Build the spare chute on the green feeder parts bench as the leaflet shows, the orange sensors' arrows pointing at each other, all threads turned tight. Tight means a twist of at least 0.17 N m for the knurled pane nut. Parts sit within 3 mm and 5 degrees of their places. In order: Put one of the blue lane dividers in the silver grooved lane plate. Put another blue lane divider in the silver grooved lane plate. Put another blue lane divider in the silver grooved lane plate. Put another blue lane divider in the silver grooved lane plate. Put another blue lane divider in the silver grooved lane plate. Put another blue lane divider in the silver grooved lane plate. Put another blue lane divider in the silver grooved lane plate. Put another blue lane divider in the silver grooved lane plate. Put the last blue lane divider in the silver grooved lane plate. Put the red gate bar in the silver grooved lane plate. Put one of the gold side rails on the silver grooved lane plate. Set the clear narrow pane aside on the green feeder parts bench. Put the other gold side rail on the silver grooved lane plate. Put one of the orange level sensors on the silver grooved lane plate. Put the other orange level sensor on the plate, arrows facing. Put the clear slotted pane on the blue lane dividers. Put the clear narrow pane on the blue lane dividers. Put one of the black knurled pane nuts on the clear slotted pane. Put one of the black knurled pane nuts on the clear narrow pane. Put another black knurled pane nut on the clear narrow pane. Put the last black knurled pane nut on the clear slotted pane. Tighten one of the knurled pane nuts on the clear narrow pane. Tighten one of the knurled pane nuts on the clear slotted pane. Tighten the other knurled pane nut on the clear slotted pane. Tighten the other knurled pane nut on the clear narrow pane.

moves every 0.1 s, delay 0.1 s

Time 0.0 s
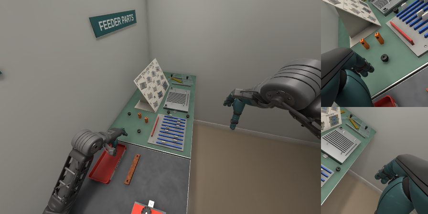C544 R565578323500600500525500597096t515488623i521606624m504606625r487607622e617564236 L446641324500600499475499403096t515512623i521394624m504394625r487393622e401646241 E514544

hold
R500499500 L500499500
R500496500e500496500 L500496500e500496500
R500493500e500492500 L500492500e500492500
R500489500e500488500 L500489500e500488499
R500486500e500486500 L500486500e500486499
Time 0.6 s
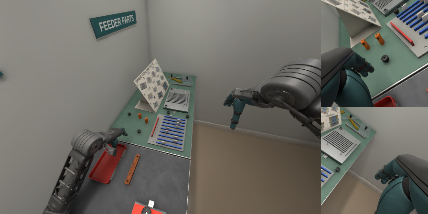C544 R564578321500600500524500597096t515488623i521606624m504606625r487607622e616564234 L446640323500600499475499403096t515512623i521394624m504394625r487393622e401645239 E514544

R500482500e500482500 L500482500e500482500
R500479500e500479500 L500479500e500479501
R500475500e499477501 L500476500e500478502
R500474500e499477501 L500474500e500478503
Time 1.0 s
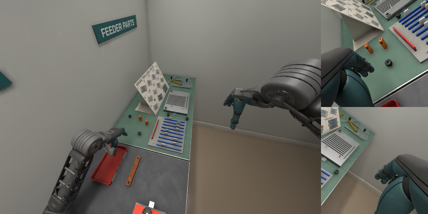C544 R568576324500600500524500597096t515488623i521606624m504606625r487607622e620563238 L449638325500600499476499403096t515512623i521394624m504394625r487393622e405644241 E514544

R500475500e499477501 L500475501e500478503
R500478500e500479500 L500478500e500478501
R500479500e500479500 L500479500e500479500
R500481500e500479500 L500480500e500479499
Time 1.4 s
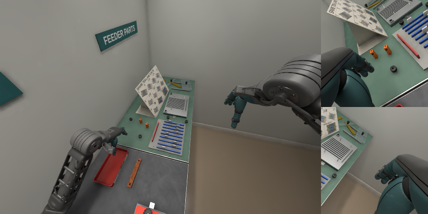C544 R565573322500600500525500597096t515488623i521606624m504606625r487607622e616560235 L446636324500600499475499403096t515512623i521394624m504394625r487393622e401641241 E514544

R500479500e500479500 L500479500e500479499
R500479500e500479500 L500479500e500479499
R500478500e500478500 L500478500e500478500
R500477500e500477500 L500477500e500478501
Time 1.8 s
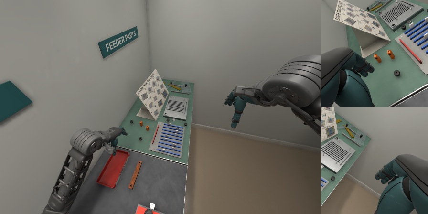C544 R565570324500600500524500597096t515488623i521606624m504606625r487607622e617556238 L447632326500600499475499403096t515512623i521394624m504394625r487393622e402638243 E514544

R500478500e500478500 L500478500e500478500
R500479500e500479500 L500479500e500479499
R499478500e500478500 L500479500e500478500
R500478500e500478500 L500479500e500478500
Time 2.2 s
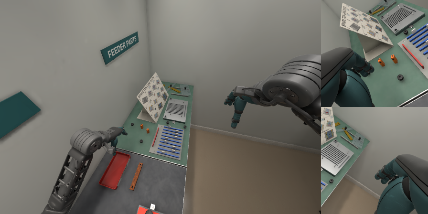C544 R566573323500600500525500597096t515488623i521606624m504606625r487607622e617559237 L447636325500600499475499403096t515512623i521394624m504394625r487393622e403641243 E514544

R500479500e500479500 L500479500e500478499
R500479500e500478500 L500478500e500478500
R500478500e500478500 L500478500e500478500
R500477500e500478500 L500477500e500478501
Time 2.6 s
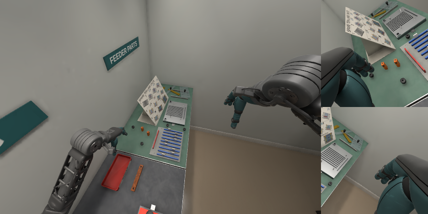C545 R565573321500600500523500597096t515488623i521606624m504606625r487607622e617560235 L446636321500600499476499403096t515512623i521394624m504394625r487393622e402641238 E514544

R500479500e500478500 L500478500e500479500
R500479500e500479500 L500479500e500479500
R500480500e500480500 L500480500e500479499
R500479500e500479500 L500479500e500479499
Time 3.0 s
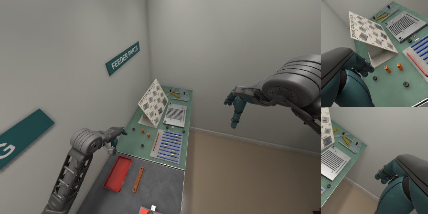C544 R568574320500600500523500597096t515488623i521606624m504606625r487607622e621561234 L450637320500600499476499403096t515512623i521394624m504394625r487393622e406642237 E514544

R500478500e500478500 L500478500e500478500
R500477500e500477500 L500478500e500478500
R500478500e500478500 L500478500e500478500
R500479500e500478500 L500479500e500478500
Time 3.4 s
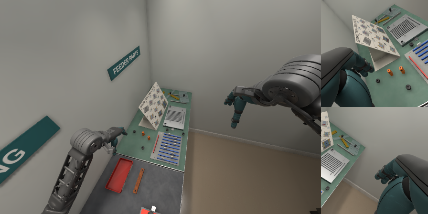C544 R565574322500600500525500597096t515488623i521606624m504606625r487607622e616560235 L446637324500600499474499403096t515512623i521394624m504394625r487393622e401642242 E514544

R500480500e500479500 L500479500e500479499
R500479500e500479500 L500479500e500479499
R500478500e500478500 L500478500e500478500
R500478500e500478500 L500478500e500478500
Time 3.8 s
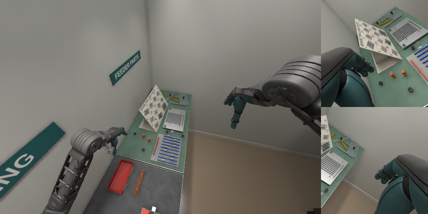C544 R564574322500600500524500597096t515488623i521606624m504606625r487607622e616560236 L446637324500600499475499403096t515512623i521394624m504394625r487393622e401642241 E514544

R500477500e500478500 L500478500e500478500
R500478500e500478500 L500478500e500478500
R500479500e500478500 L500479500e500478499
R500482500e501479499 L500482500e499479497
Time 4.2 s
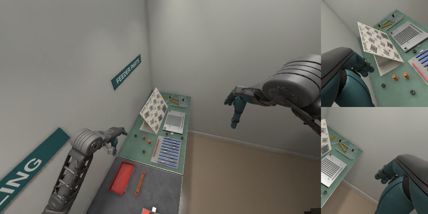C545 R565577321500600500524500597096t515488623i521606624m504606625r487607622e617563234 L447639322500600499475499403096t515512623i521394624m504394625r487393622e402644239 E514544

R500485500e501482499 L500485500e499481496
R500489500e501487500 L500489500e500486497
R500492500e500492500 L500492500e500491499
hold
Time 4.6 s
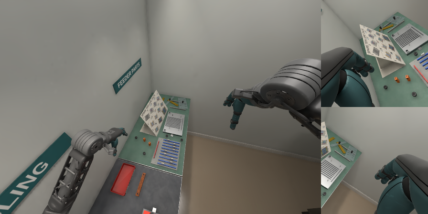C544 R568576323500600500523500597096t515488623i521606624m504606625r487607622e622563237 L450639323500600499477499403096t515512623i521394624m504394625r487393622e406644238 E514544

hold
hold
hold
R498511493500509500500t500508501i500493501m500492500r500492500 L505512493500494500500t500492501i500507501m500508500r500508500
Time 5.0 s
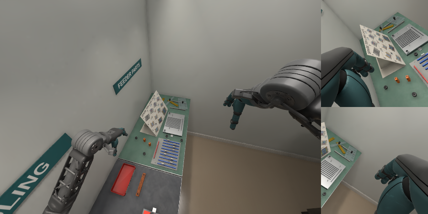C544 R568578323500600500523500597096t515488623i521606624m504606625r487607622e622564237 L450640323500600499477499403096t515512623i521394624m504394625r487393622e406645238 E514544

R495524485500519500500t500512501i500488501m500488500r500488500 L510526485500488500500t500489501i500512501m500512500r500512500
R494535478500527500500t500514501i500486501m500488500r500488500 L515539476500484500500t500486501i500514501m500512500r500512500
R493538475500531500500t500512500i500489500m500488500r500488500 L517543474501482500500t500488500i500511500m500512500r500512500
R492541474499533500500t500512500i500489500m500488500r500488500e494498507 L520544469500483500500t500488500i500511500m500512500r500512500
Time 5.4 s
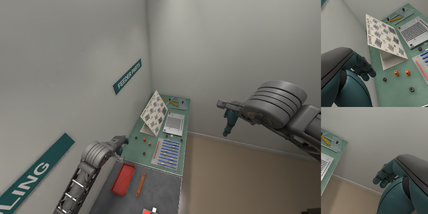C544 R566590315500600501554499584072t515504625i521590626m504592625r488592622e622567238 L455654315500600499498499400072t515497625i521410626m504409625r488408622e410650225 E514544

R492542474499534500500t500512500i500490500m500488500r500488500e492488508 L520542467500485500500t500488500i500510500m500512500r500512500
R493540474500534500500t500511500i500489500m500488500r500489500e490483509 L520539464500489500500t500488500i500511500m500512500r500512500
R493540474500534500500t500509499i500496499m500498499r500495500e488484511 L521537461500492500500t500490500i500512500m500512500r500512500
R493537476499534500500t500501500i500496500m500496500r500496500e484484514 L521533459500495500500t500491500i500512500m500512500r500512500
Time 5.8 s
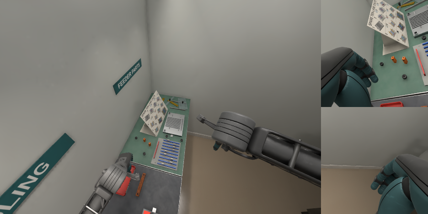C544 R563608304500600501587500549046t515517624i521577625m504578625r488578622e618562242 L464671300500600499515499401043t515482625i521425626m504425625r488424622e415651207 E514544

R494534478499534500500t500503500i500496500e482485515 L522531457500497500500t500491500i500513500m500512500r500512500
R495531479500534500500t501519496i500487498m500492499e481484514 L521528455500500500500t500490500m500511500r500511500
R496530479500534500500t500507499i500496499m500498499e482483512 L522526454500502500500t500490500i500507500m500506500r500505500
R496528480500534500500t500495500i500504500m500501500e481483511 L522524454500504500500t500496500m500504500r500504500
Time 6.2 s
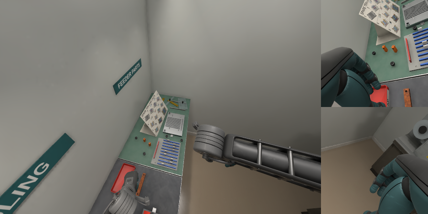C544 R562622295500600500600500502026t516530622i521568624m504573624r488576622e610555247 L473683281499600500517500401018t515471625i521438626m504438626r487438622e415648192 E514544

R496528481500533500500t499489502i500507501e481483510 L522523452500505499500t500496500
R496528480499533500500i500504501e483488509 L521522451500506500500t500495498i500504498m500503499r500501500
R496527480499534500500e490500508 L521520452500507500500t500498500i500500499m500500499
R497528480500534500500e498513506 L519517458500507500500i500499500m500499500
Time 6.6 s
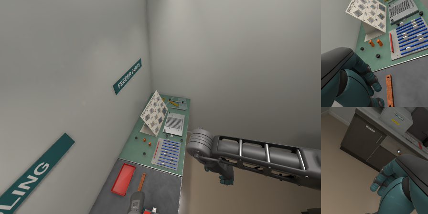C544 R560633287500600500589500455042t515519624i521575625m504575625r488576622e604551251 L483691262500600500509500400009t515466624i521442625m504441625r487439622e412643180 E514544

R497528481500534500500e504518503 L514513466500506500500
R498527481500533500500 L508508480
R498525482500533500500
R498523483500533500500 L501500500
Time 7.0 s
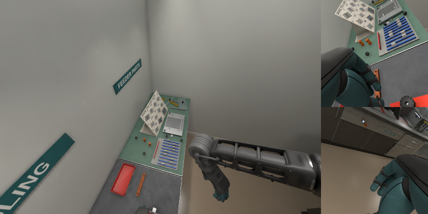C544 R559645279500600500558500419042t515519624i521575625m504575625r488576622e606559251 L487695252499600501503501400012t515467625i521439625m504439625r487439622e411640177 E514544

R499521483500534500500e516521491
R499520483500534500500
R499520483500533500500
R499520484500533500500
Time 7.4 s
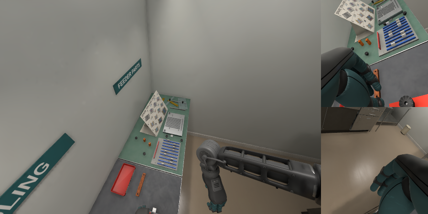C544 R559654272501600500513500401042t515519624i521575625m504575625r488576622e613566247 L487695252500600500503500400012t515467625i521439625m504439625r487439622e411641177 E514544

R500520484500533501500
R500520484500533501500
R499520484500533500500
R499520484499534500500
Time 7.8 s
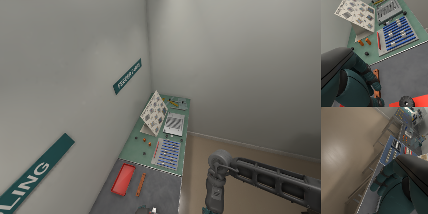C544 R559663264501600500460500408042t515519624i521575625m504575625r488576622e622572238 L487695252500600500503500400012t515467625i521439625m504439625r487439622e411641177 E514544

R499520483500534500500
R500519484500533500500e518507472
R499519484500533501500e517504471
R500517485500533501500e518511464
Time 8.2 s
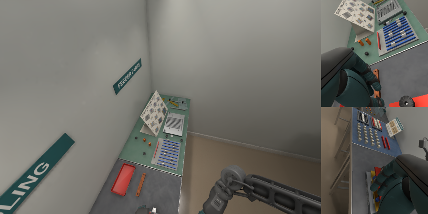C544 R558670259500600500426500433042t515519624i521575625m504575625r488576622e630575227 L487695252500600500503500400012t515467625i521439625m504439625r487439622e411641177 E514544

R501516485500533500500e517515461
R501515486500533500500e515516458
R501515486500533500500e513514457
R501515486500533500500
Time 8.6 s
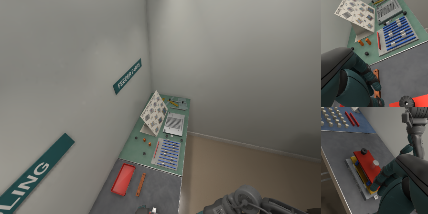C544 R559677253500600500403500475042t515519624i521575625m504576625r488576622e636581210 L487695252500600500503500400012t515467625i521439625m504439625r487439622e411640177 E514544

R501515486501533500500e507508462
R501514486501534500500e505506464
R501514485500533500500e503508464
R500513487500530500500e501509469
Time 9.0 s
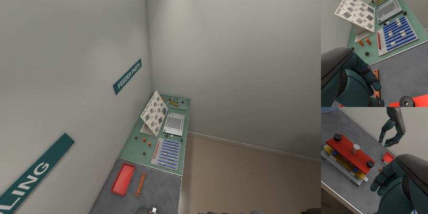C544 R559683247500600500403500523042t515519624i521575625m504575625r488576622e639584195 L487695252500600500503500400012t515467625i521439625m504439625r487439622e411640177 E514544

R501512488500527500500e499510472
R500509491500522500500e499509477
R499505495500514500500e498509483
R499503498500507500500e498508488
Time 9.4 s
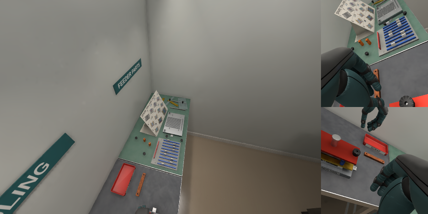C544 R559687243500600500415500552042t515519624i521575625m504576625r488576622e639588185 L487695252500600500503500400012t515467625i521439625m504439625r487439622e411640177 E514544

R501502499500504500500e498507489
R502502498500503500500e498506489
R499502498500503500500e497509489
R497502499500503500500e496512488
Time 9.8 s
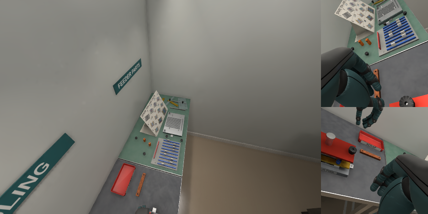C544 R559688243499600500417499556042t515519624i521575625m504576625r488576622e638591181 L487695252500600500503500400012t515467625i521439625m504439625r487439622e411641177 E514544

R498502499500503500500e496511486
R503502498500504499500e495510482
R502502498501504499500e495509483
R497502499501503500500e494512484
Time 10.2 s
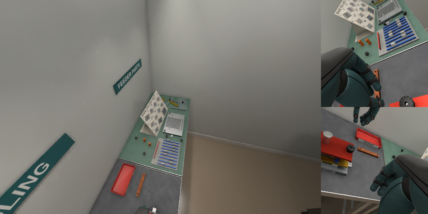C544 R559689242500600500421500561042t515519624i521575625m504576625r488576622e636596174 L487695252500600500503500400012t515467625i521439625m504439625r487439622e411641177 E514544

R497501500500503501500e492514484
R501502498500504500500e491513480
R504502497500505499500e491510480
R502502498500504499500e492509484
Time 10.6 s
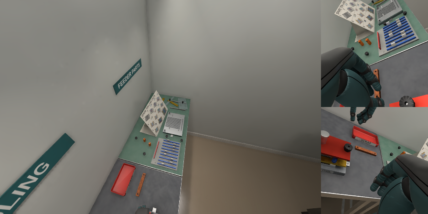C544 R559689241500600500424500565042t515519624i521575625m504576625r488576622e633601167 L487695252500600500503500400012t515467625i521439625m504439625r487439622e411641177 E514544

R500502499500504500500e493508488
R500502499500504500500e494507489
R500501498500505500500e491509485
R499504496500510500500e478520468
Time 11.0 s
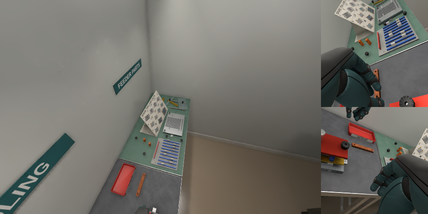C544 R559690241500600500429500570042t515519624i521575625m504576625r488576622e630604161 L487695252500600500503500400012t515467625i521439625m504439625r487439622e411641177 E514544

R499507493500516500500e460530451
R500509491500519500500e448531445
R502509491500521499500e438528447
R501510491500522499500e428526450
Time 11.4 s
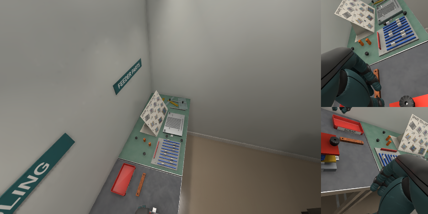C544 R560693238500600500449500586042t515519624i521575625m504576625r488576622e611616141 L487695252500600500503500400012t515467625i521439625m504439625r487439622e411641177 E514544

R500508492500517500500e440518464
R500504496500508500500e468508483
Re491502496
L500500500
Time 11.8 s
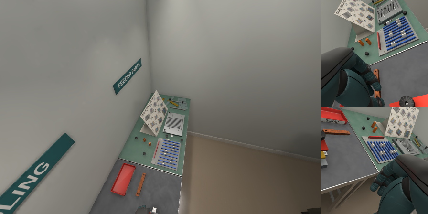C544 R560695235500600500463500593042t515519624i521575625m504576625r488576622e595620131 L487695252500600500503500400012t515467625i521439625m504439625r487439622e411640177 E514544

hold
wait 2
R499500501
hold
hold
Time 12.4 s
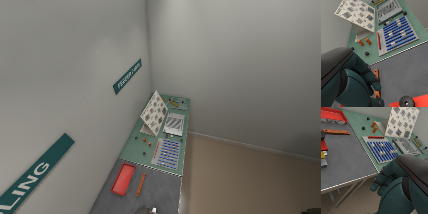C544 R560695236500600500462500593042t515519624i521575625m504576625r488576622e595621131 L487695252500600500503500400012t515467625i521439625m504439625r487439622e411641177 E514544

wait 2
B502500502
B506500506
B511500510
B515500513
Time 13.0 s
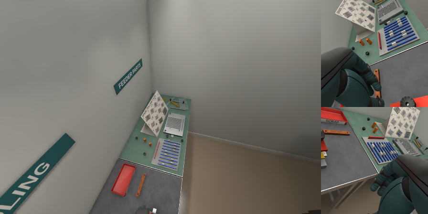C544 R560695237500600500462500592042t515519624i521575625m504576625r488576622e595621133 L487695253500600500504500400012t515467625i521439625m504439625r487439622e412640177 E514544

B519499517
B524499521
R501499501 B528499524
B532498528
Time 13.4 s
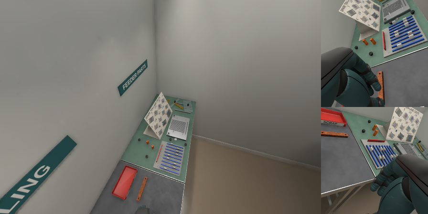C544 R554693237500600500463500593042t515519624i521575625m504576625r488576622e588619132 L481693254500600500503500400012t515467625i521439625m504439625r487439622e405639178 E514544

B537497531
B541496535
B545494537
B549492540
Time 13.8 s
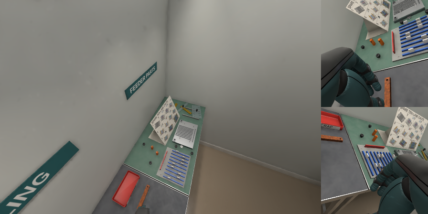C544 R555695241500600500462500592042t515519624i521575625m504576625r488576622e591620137 L482695257500600500504500400012t515467625i521439625m504439625r487439622e407640181 E514544

B552490543
B556488546
B559485548
B562482550
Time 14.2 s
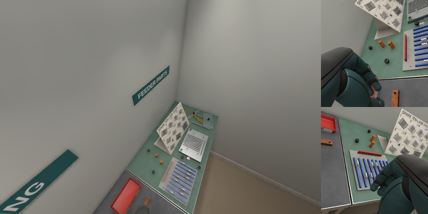C544 R559692243500600500459500591042t515519624i521575625m504576625r488576622e595618135 L485692257500600500507500400012t515467625i521439625m504439625r487439622e410637177 E514544

B564479552
B566476553
B567473555
R500500500 B568469556
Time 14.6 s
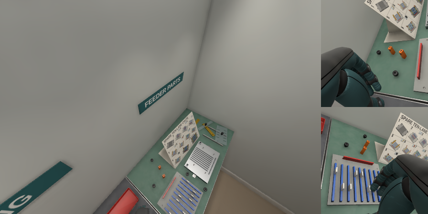C545 R555700240500600500460500592042t515519624i521575625m504576625r488576622e592626136 L482700255500600500506500400012t515467625i521439625m504439625r487439622e408645177 E514544

B568465557
B568462557
B567460558
B565457558
